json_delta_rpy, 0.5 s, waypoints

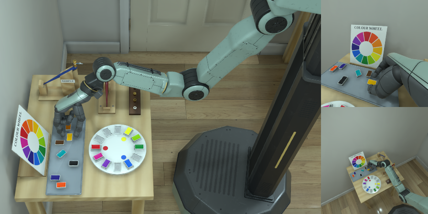R 679 306 31, -11 54 -83, 98 20 0, 14, tips 19 33 149, 20 78 150, 8 52 88, -13 48 78. Camera 279 1141 1460, 6 -58 -81, -98 -18 6

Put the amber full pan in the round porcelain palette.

{"arm": {"position": {"x": 0.1, "y": 0.5, "z": -9.6}, "rotation": {"roll": 0.0, "pitch": -0.1, "yaw": -0.1}, "grip": 0.11, "thumb": {"thumb_x": 0.0, "thumb_y": 0.9, "thumb_z": 0.5}, "index": {"index_x": 0.1, "index_y": -0.5, "index_z": 0.0}, "middle": {"middle_x": 0.0, "middle_y": 0.0, "middle_z": 0.3}, "ring": {"ring_x": 0.0, "ring_y": 0.0, "ring_z": 2.0}}}
